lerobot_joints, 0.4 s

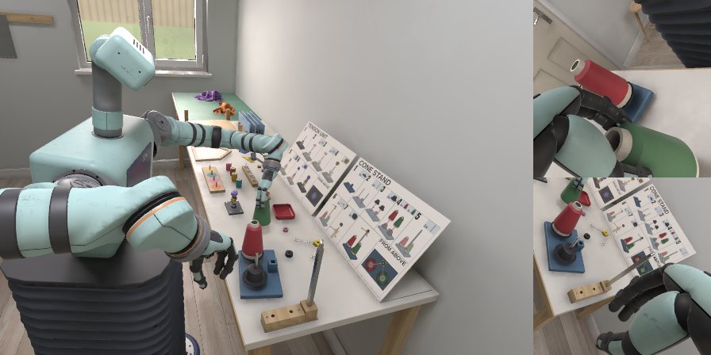R joints 72 132 -57 131 156 -61 -16, 330 -336 312, 0 0 -100, 70 72 0, 22, tips 13 22 105, 20 57 105, 5 57 105. L joints 49 61 -34 103 135 -98 -30, 440 204 128, 0 0 -100, 23 97 0, 41, tips 12 -11 104, 20 -64 105, 5 -65 105. Torso joints 236. Base. Camera 377 -724 701, 7 89 -46, 100 -3 8
{"right_j1.pos": 72.3, "right_j2.pos": 132.3, "right_j3.pos": -56.9, "right_j4.pos": 131.0, "right_j5.pos": 156.0, "right_j6.pos": -60.6, "right_j7.pos": -16.4, "right_grip.pos": 27, "right_thumb_x.pos": 12.7, "right_thumb_y.pos": 22.2, "right_thumb_z.pos": 104.9, "right_index_x.pos": 20.2, "right_index_y.pos": 56.6, "right_index_z.pos": 105.1, "right_middle_x.pos": 5.3, "right_middle_y.pos": 57.0, "right_middle_z.pos": 104.8, "left_j1.pos": 49.0, "left_j2.pos": 60.9, "left_j3.pos": -34.3, "left_j4.pos": 102.6, "left_j5.pos": 135.0, "left_j6.pos": -98.3, "left_j7.pos": -30.3, "left_grip.pos": 51, "left_thumb_x.pos": 12.4, "left_thumb_y.pos": -10.9, "left_thumb_z.pos": 104.4, "left_index_x.pos": 20.2, "left_index_y.pos": -63.9, "left_index_z.pos": 105.3, "left_middle_x.pos": 4.8, "left_middle_y.pos": -64.8, "left_middle_z.pos": 105.2, "t1.pos": 236.0, "forward.pos": 0.0, "left.pos": 0.0, "turn_left.pos": 0.0}

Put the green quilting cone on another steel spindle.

{"right_j1.pos": 72.3, "right_j2.pos": 132.3, "right_j3.pos": -57.0, "right_j4.pos": 131.0, "right_j5.pos": 156.0, "right_j6.pos": -60.6, "right_j7.pos": -16.5, "right_grip.pos": 28, "right_thumb_x.pos": 12.7, "right_thumb_y.pos": 22.3, "right_thumb_z.pos": 105.0, "right_index_x.pos": 20.0, "right_index_y.pos": 57.0, "right_index_z.pos": 105.1, "right_middle_x.pos": 4.9, "right_middle_y.pos": 57.0, "right_middle_z.pos": 105.0, "left_j1.pos": 61.1, "left_j2.pos": 66.2, "left_j3.pos": -35.1, "left_j4.pos": 103.7, "left_j5.pos": 147.4, "left_j6.pos": -103.3, "left_j7.pos": -21.4, "left_grip.pos": 32, "left_thumb_x.pos": 13.7, "left_thumb_y.pos": -31.4, "left_thumb_z.pos": 100.5, "left_index_x.pos": 19.2, "left_index_y.pos": -54.1, "left_index_z.pos": 103.5, "left_middle_x.pos": 4.6, "left_middle_y.pos": -54.3, "left_middle_z.pos": 102.4, "t1.pos": 236.1, "forward.pos": 0.0, "left.pos": 0.0, "turn_left.pos": 0.0}
